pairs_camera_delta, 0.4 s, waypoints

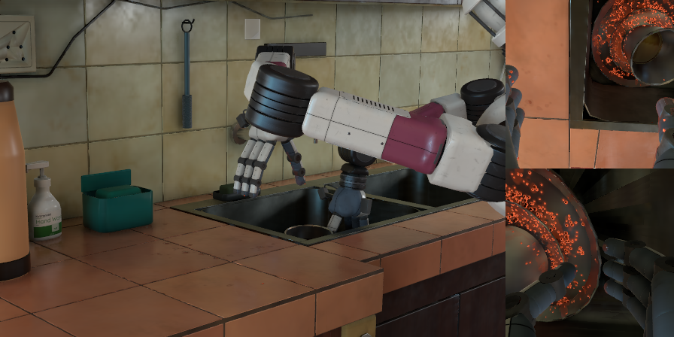R 197 186 1883, -15 98 11, 71 3 70, 25, tips 0 -23 145, 23 21 146, 0 21 146, -23 21 146. L 41 28 1661, -1 98 18, 73 -12 67, 126, tips 0 76 145, 23 -74 147, 0 -74 147, -23 -74 147. Camera 590, 1 -98 -18

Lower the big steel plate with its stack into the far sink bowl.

R: position x=+4 y=-69 z=-10 rotation rx=-0.1 ry=+0.0 rz=-0.1 grip=+12 thumb thumb_x=+0 thumb_y=-9 thumb_z=+0 index index_x=+0 index_y=+9 index_z=+0 middle middle_x=+0 middle_y=+9 middle_z=+0 ring ring_x=+0 ring_y=+9 ring_z=+0 | L: position x=+0 y=+0 z=+0 thumb thumb_x=+0 thumb_y=-1 thumb_z=+0 index index_x=+0 index_y=+0 index_z=+0 middle middle_x=+0 middle_y=+0 middle_z=+0 ring ring_x=+0 ring_y=+0 ring_z=+0
